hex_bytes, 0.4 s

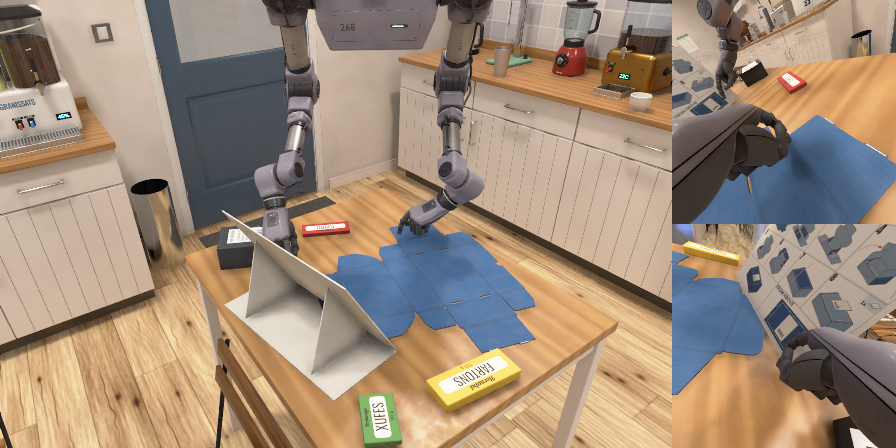R -148 764 1126, 27 96 4, -9 6 -99, 0, tips 32 78 95, 27 111 120, 5 40 64, -11 37 59, -27 36 55. L 217 781 1247, -9 98 17, 100 8 6, 0, tips 32 -78 95, 25 -100 125, 5 -40 64, -11 -38 59, -27 -36 55. Base. Camera 810, -2 51 86, 100 4 0

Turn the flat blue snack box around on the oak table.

88E7E060B800800800FFF8008008008047F58108008008008008008008008008008677D55C2800800800FFF80080080080A7707CF800800800800800800800800800800800800
